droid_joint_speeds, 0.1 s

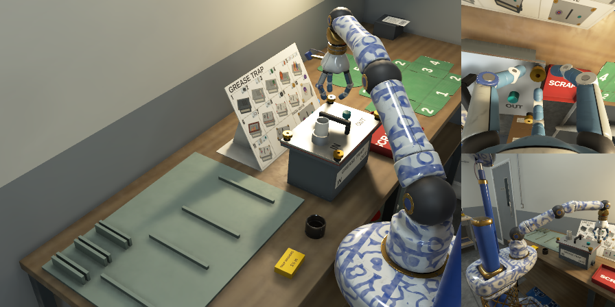R joints 40 58 -6 33 5 89 67, 528 -421 207, 0 0 -100, -35 -94 0, 47, tips 0 -32 147, 27 16 147, -27 16 147. Torso joints 579. Base. Camera -134 973 1057, 50 -64 -59, -79 -61 -1

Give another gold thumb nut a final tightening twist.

[0.01, -0.01, 0.00, 0.01, 0.00, -0.01, -0.01, 0.67, 0.000, 0.000, 0.000, 0.000, 0.000, 0.000, 0.000, 0.000, 0.000, 0.000, 0.000, 0.000, 0.00]
